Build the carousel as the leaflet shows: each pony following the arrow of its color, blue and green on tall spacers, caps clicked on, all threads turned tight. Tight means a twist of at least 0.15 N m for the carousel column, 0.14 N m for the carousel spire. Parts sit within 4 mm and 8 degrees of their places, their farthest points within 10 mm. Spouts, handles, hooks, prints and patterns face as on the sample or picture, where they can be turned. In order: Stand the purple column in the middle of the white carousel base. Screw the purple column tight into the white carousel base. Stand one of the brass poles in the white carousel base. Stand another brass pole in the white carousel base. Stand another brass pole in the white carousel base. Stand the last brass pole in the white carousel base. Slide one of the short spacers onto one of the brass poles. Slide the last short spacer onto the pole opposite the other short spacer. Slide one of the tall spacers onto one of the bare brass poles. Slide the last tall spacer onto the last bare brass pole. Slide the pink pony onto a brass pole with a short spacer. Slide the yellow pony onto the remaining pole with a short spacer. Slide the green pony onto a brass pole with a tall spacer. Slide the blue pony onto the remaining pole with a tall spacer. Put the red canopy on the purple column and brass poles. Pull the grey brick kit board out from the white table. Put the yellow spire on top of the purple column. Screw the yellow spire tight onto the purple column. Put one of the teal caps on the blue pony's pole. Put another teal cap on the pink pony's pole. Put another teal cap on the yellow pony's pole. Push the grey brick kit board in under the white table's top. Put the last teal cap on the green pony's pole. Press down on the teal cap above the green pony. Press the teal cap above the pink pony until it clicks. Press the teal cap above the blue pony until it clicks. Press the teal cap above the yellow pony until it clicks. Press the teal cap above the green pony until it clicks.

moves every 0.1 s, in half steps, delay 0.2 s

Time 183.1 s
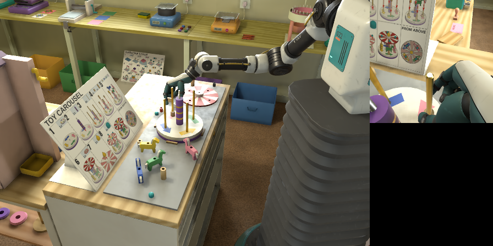C536 R484689548485583447405502530018t515523625i515570626m506543574r490540566l478539559e596647558

R490390478503502498500
R481408457508506497500
R470434434512510497500
R459464410514514496500
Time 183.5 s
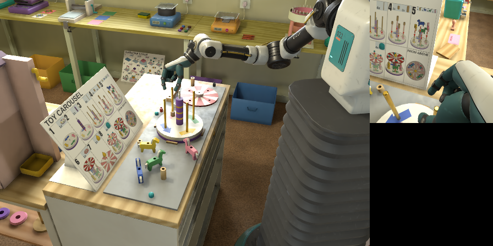C536 R482668544484585450405501532019t515523625i515570626m506543574r490540566l478539559e592644561

R452488400516514494500
R456518406516514494500
R465538422516512494500
R479546447512508497500
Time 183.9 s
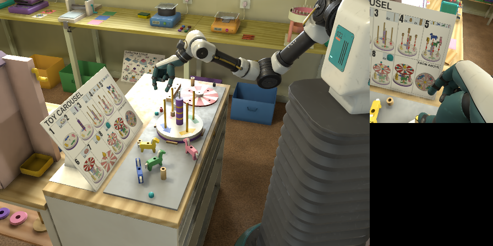C536 R473665526483590461409501542019t515523625i515570626m506543574r490540566l478539559e578654531

R489538469
R497522488
hold
hold
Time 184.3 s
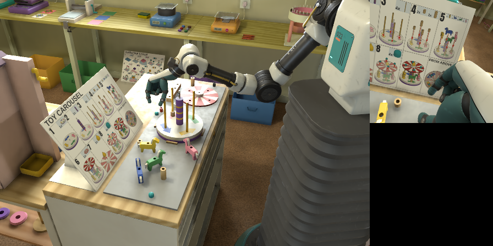C536 R469674518483593466411500545019t515523625i515570626m506543574r490540566l478539559e575656518

R503496498
hold
B507504500
B517510500
B528517500
